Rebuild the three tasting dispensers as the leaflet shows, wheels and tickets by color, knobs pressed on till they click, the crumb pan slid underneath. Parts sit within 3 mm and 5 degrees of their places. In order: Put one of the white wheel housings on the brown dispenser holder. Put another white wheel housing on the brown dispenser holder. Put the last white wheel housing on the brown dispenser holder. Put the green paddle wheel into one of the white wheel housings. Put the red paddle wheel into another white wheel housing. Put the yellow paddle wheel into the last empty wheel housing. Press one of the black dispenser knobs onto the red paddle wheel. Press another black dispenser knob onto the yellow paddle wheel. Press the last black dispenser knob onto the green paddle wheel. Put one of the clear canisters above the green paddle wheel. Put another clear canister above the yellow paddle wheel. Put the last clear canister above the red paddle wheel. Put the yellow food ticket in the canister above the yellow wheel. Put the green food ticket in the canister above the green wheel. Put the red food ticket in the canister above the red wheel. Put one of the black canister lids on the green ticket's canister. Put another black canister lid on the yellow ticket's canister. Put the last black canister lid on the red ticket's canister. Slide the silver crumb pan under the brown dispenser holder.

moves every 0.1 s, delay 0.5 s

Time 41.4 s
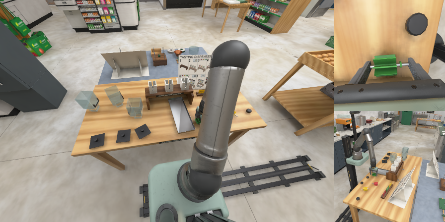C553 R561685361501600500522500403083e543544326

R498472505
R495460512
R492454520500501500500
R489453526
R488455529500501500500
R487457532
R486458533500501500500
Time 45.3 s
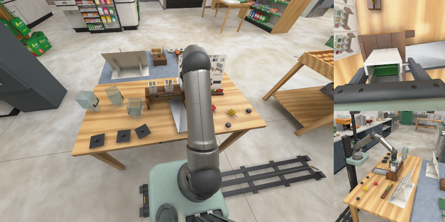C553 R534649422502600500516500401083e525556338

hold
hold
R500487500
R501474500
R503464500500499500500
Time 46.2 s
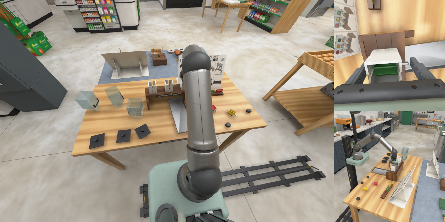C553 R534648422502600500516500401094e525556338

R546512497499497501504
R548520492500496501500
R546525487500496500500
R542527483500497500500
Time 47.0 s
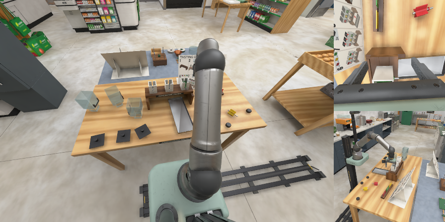C553 R558636422501600500523500403099e536554337

R531531470500496500500
R528531469500497500500
R524531469500497500500
R517528476500497500500
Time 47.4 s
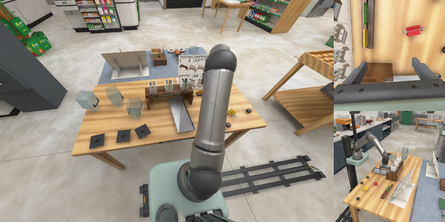C553 R576648413501600500528500404102e545554336

R510522485500498500500
R504512494
hold
hold
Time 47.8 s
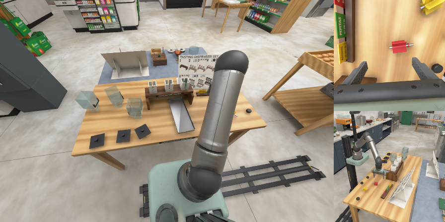C553 R590662400500600500534500406102e553554334

hold
hold
R500509500500499500500e505504502
R500519501e507509505
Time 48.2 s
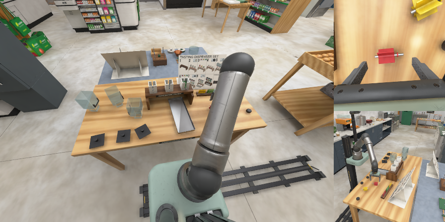C553 R595672393500600500537500407102e557556334

R500523501
R499522500
R500520500
R501516500
R500509500
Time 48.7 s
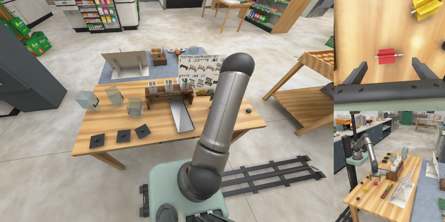C553 R595672393500600500537500407102e558556334

hold
hold
R500500500500499500460
R500501500500499500460
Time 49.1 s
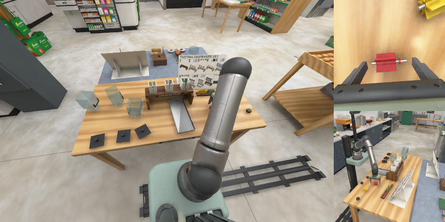C553 R595683393500600500538500407102e560562338

R500501500500500500460
R500500500500501500490
R500500500500500500490
R500500500500500500490
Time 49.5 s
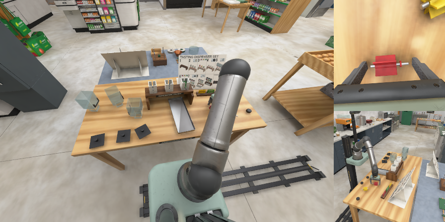C553 R595686393500600500538500407102e561563339

hold
hold
hold
hold
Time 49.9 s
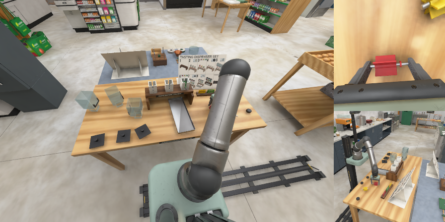C553 R595686393500600500538500408083e561563339

R497490499
R492478498
R481469497500501500500
R469467496500502500500
R461467496500503500500
R458469496499503500500
R456471498499502500500
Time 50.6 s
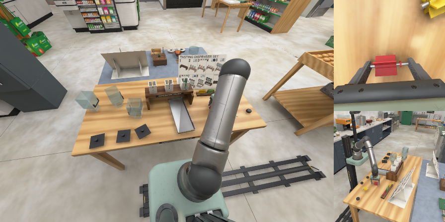C553 R595685393500600500538500407083e560562338

R455472499500502500500
R454473500500502500500
R455474502500502500500
R454474503499503500500
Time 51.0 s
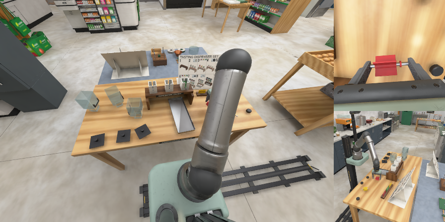C553 R582670391500600501535501406083e551551332

R454475504
R453476505500502501500
R453476506500502501500
R453477507500502500500
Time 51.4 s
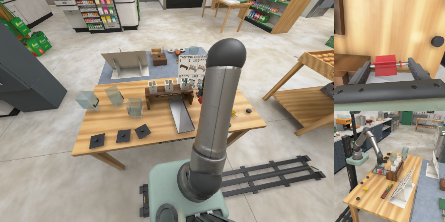C553 R562657391501600501532500405083e538542324

R453478509500502500500
R453478510500503500500
R453479510500503500500
R453481512500502500500
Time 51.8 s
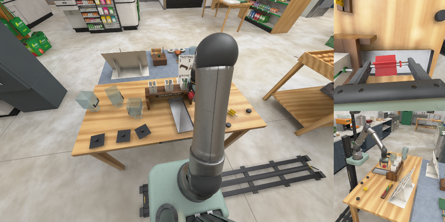C553 R544647392501600500529500404083e529537318

R453482513500502500500
R452483515500502501500
R452484516500502501500
R452487517500502500500
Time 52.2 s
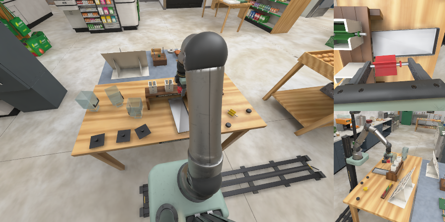C553 R523637395500600500525500403083e521536315

R453491518500502500500
R458499518501502500500
R465507517501502500500
R477512511
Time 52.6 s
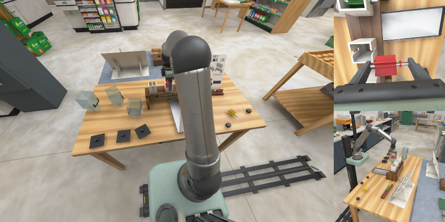C553 R499628401500600500521500402083e513539317

R489514505500501500500
R497509502
hold
hold
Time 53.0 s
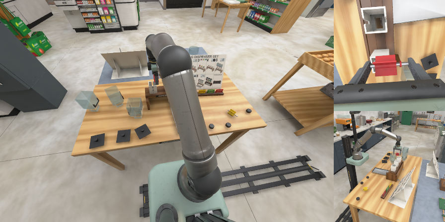C553 R479624409501600500518500402083e504547324

hold
hold
R500505500
R500511500
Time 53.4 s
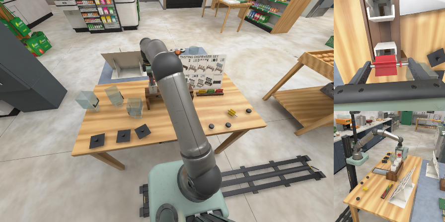C553 R472629412501600500517500401083e500553328

R500514500
R500515499
R500518499501500500500
R500521500
R500522500
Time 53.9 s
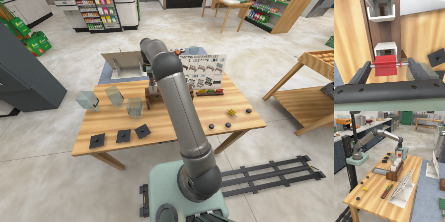C553 R473630412501600500517500401083e500553328

R500521500
R500519500
R500516500
R500510500
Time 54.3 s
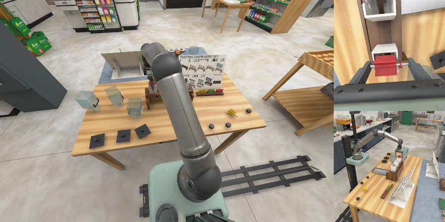C553 R473637412501600500517500401083e499554329

hold
hold
R500500500500500500511
hold
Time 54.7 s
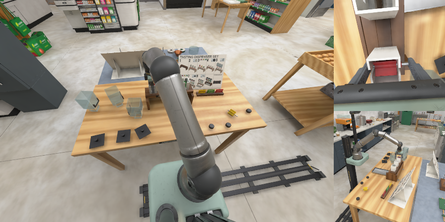C553 R473645412501600501517501401083e498557330

hold
hold
hold
hold
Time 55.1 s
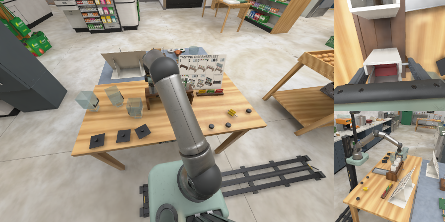C553 R473649412501600501517500401083e498558331

R500487500
R500473500
R503462499500499500500
R508458498500498500500
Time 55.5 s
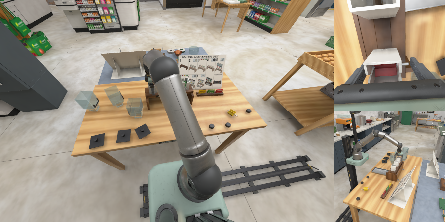C553 R473649412501600501517500401094e498558331

R521462496500497500500
R533470493499496500500
R544481492499495500500
R549490490500495500500
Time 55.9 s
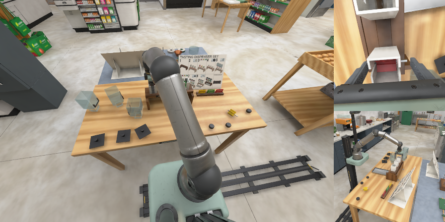C553 R473643412501600501517501401094e498556330

R552498489500495500500
R553502489500495500503
R553506490500496500500
R552508490500496499504
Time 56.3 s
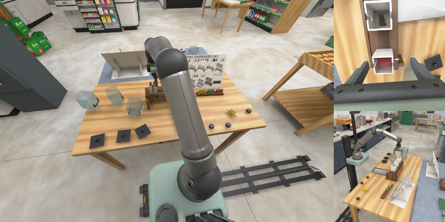C553 R481627410501600500521500402094e504548325

R551510490499495499500
R551511490499495500505
R552512490500495500500
R551513489500495500500
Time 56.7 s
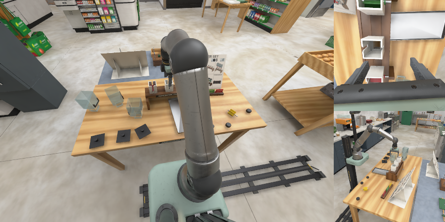C553 R504625405500600501529501404094e515540319

R550514489500496500500
R550515490500496500500
R550516490500495500500
R550516490500495500503
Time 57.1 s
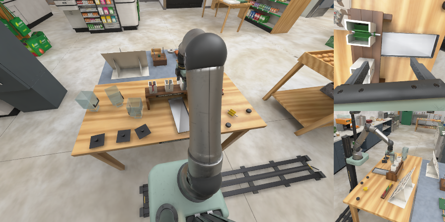C553 R527629401501600500536500407099e524537317

R550517490500495500500e525505505
R550517490500495500500
R550518490500496499500
R549518490500496499500
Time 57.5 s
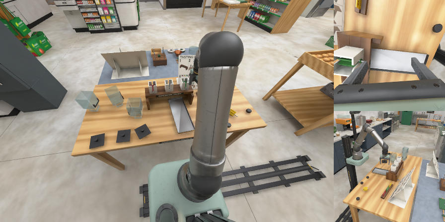C553 R547634397500600500541500409099e532536317

R549519490500495500500
R550519490500495500500
R549520490500495500500
R548520491500495500500
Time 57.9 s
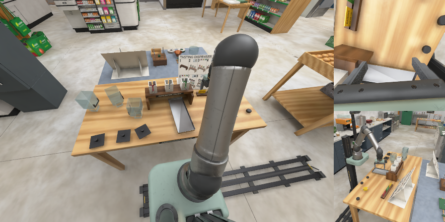C553 R572643392500600500549500413102e543539319

R548521491500496500500
R548523490500496500500
R547524490500495499500
R543524491500495499500
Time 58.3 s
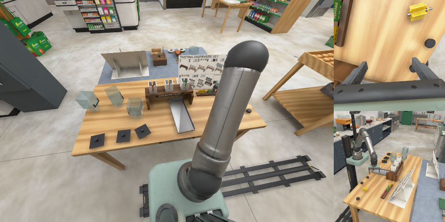C553 R594651388500600500556500417102e554544323

R532522494501497500500
R521519496501498500500
R510511498
hold
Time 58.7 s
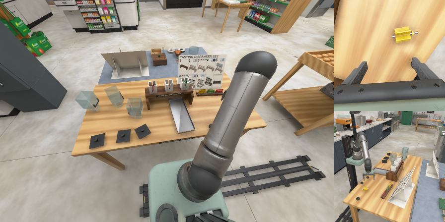C553 R613659384500600500561500420102e567552326

hold
R500509500500499500500
R500519500
R500523500
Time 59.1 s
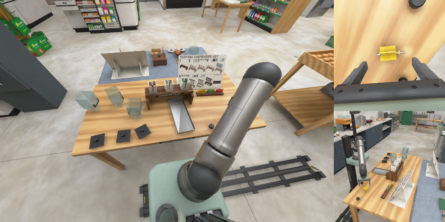C553 R630671381500600500566500425102e578561328

R499522500
R500520500
R500517500
R500509500
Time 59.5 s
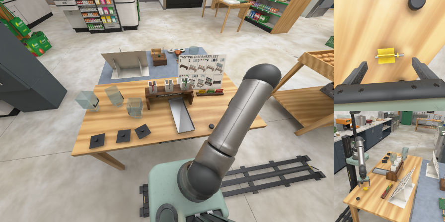C553 R631673381500600500566500425102e579562328

hold
hold
R500501500500500500460
R500501500500500500460
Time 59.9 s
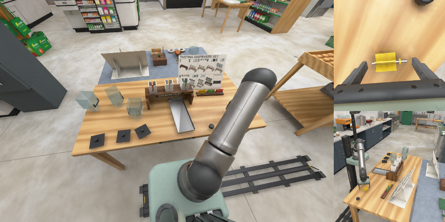C553 R631681381500600500567500425102e581567331

R500500500500500500460
R500500500500500500490
R500500500500500500490
R500500500500500500490
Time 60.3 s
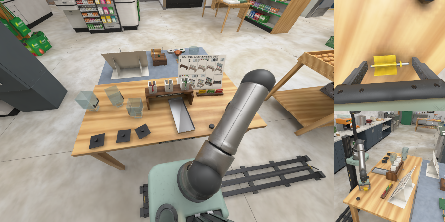C553 R631685381500600500567500425102e581569331

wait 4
R497489500500501500500
R492476502500502500500
R481466506500503500500
R471463509499505500500
R464464510499506500500
R461466511500506500500
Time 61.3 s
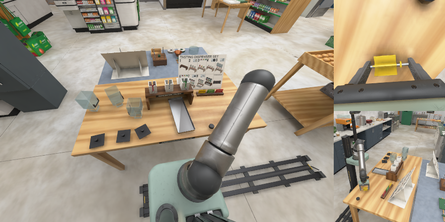C553 R631685381500600500566500425083e581569331

R460468512500505500500
R458469512500505500500
R457471512500506500500
R456473513500506500500
